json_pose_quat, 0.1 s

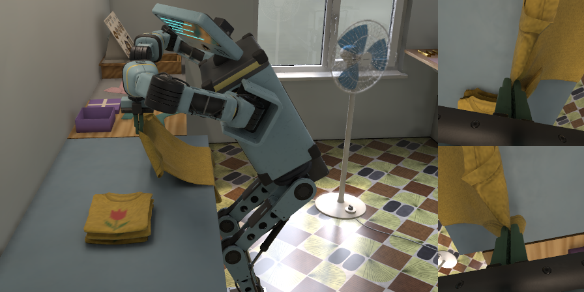R 439 -136 212, 0 0 -100, 100 0 0, 2. L 439 138 210, 1 2 -100, -100 1 -1, 2. Base. Camera 272 1770 853, -7 -91 -40, -100 7 0
{"right": {"position": [0.439, -0.136, 0.212], "rotation": [0.001, 0.706, 0.708, 0.000], "gripper": 0.002}, "left": {"position": [0.439, 0.138, 0.210], "rotation": [0.009, -0.704, 0.710, 0.003], "gripper": 0.002}, "base": [0.000, 0.000, 0.000]}

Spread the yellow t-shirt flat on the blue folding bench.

{"right": {"position": [0.446, -0.136, 0.206], "rotation": [-0.006, 0.706, 0.708, -0.006], "gripper": 0.003}, "left": {"position": [0.445, 0.137, 0.204], "rotation": [0.004, -0.704, 0.710, 0.010], "gripper": 0.000}}
